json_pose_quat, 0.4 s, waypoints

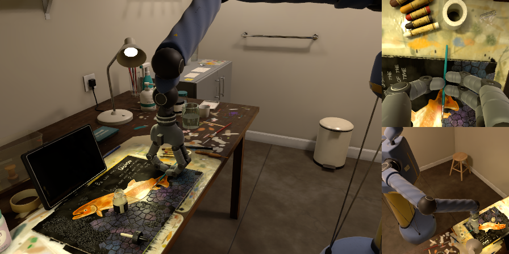R 844 -293 8, 0 0 -100, -70 71 0, 0, tips 0 -13 158, 15 9 159, -15 9 160. Camera 1064 492 521, -33 -86 -40, -93 36 -1
{"arm": {"position": [0.844, -0.293, 0.008], "rotation": [0.002, -0.381, 0.925, -0.001], "gripper": 0.000, "thumb": [0.000, -0.013, 0.158], "index": [0.015, 0.009, 0.159], "middle": [-0.015, 0.009, 0.160]}}

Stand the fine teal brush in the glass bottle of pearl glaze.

{"arm": {"position": [0.877, -0.269, 0.125], "rotation": [0.081, -0.547, 0.828, -0.095], "thumb": [0.000, -0.012, 0.157], "index": [0.015, 0.008, 0.158], "middle": [-0.015, 0.008, 0.159]}}
